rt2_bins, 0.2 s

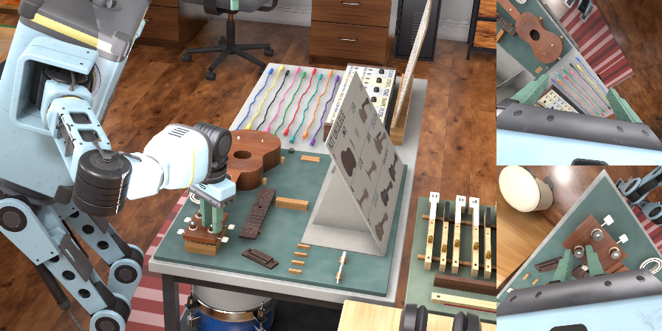R 369 -302 884, 0 0 -100, -71 70 0, 25. L 366 282 1210, 0 0 -100, -42 91 0, 110. Base. Camera 494 -1782 1878, -3 87 -49, 100 4 1

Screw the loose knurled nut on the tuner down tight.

0 128 128 128 128 128 127 248 128 128 128 128 128 128 0 128 128 128
